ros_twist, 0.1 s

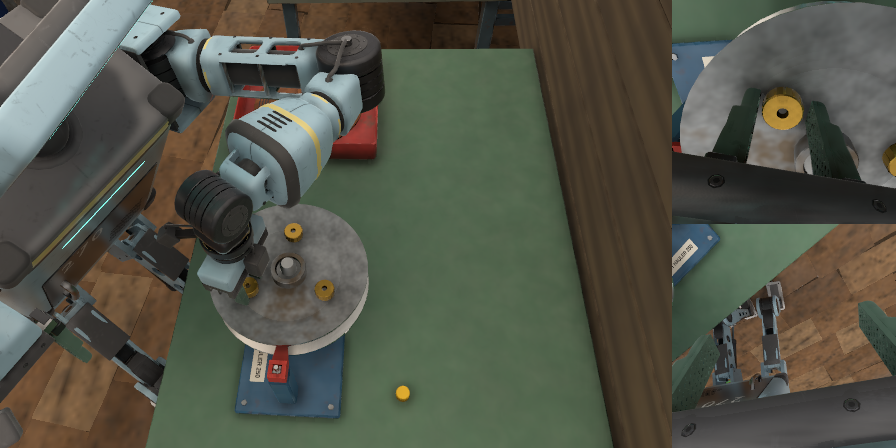R 354 -247 355, 0 0 -100, 0 -100 0, 110. L 373 29 149, 0 0 -100, -16 99 0, 37. Base. Camera 712 -210 882, -31 45 -84, 87 49 -6

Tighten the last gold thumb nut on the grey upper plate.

right_twist: {linear: {x: 0.000, y: 0.000, z: 0.000}, angular: {x: 0.00, y: 0.00, z: 0.00}}
right_gripper: {position: 0.110}
left_twist: {linear: {x: 0.002, y: -0.003, z: 0.006}, angular: {x: 0.02, y: 0.03, z: 2.14}}
left_gripper: {position: 0.037}
cmd_vel: {linear: {x: 0.000, y: 0.000}, angular: {z: 0.00}}
